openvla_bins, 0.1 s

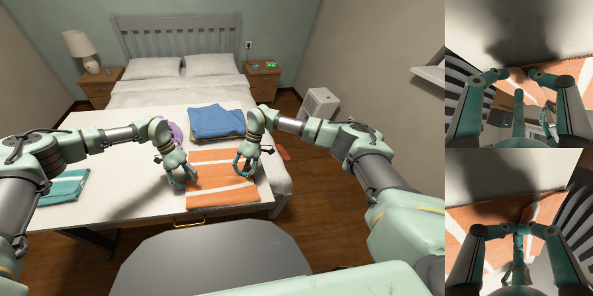R 84 106 673, -20 90 39, -37 30 -88, 2, tips 0 -13 141, 5 1 138, -8 3 139. L -133 130 651, 39 81 43, -13 -42 90, 38, tips 0 27 146, 23 -14 147, -23 -13 146. Base. Head -8 48. Camera 1434, 0 -67 -75

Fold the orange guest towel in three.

128 128 128 130 128 128 64 128 128 128 128 128 128 128 128 128 128 127 128 130 128 128 67 128 128 128 128 128 128 128 128 128 128 128 128 128 128
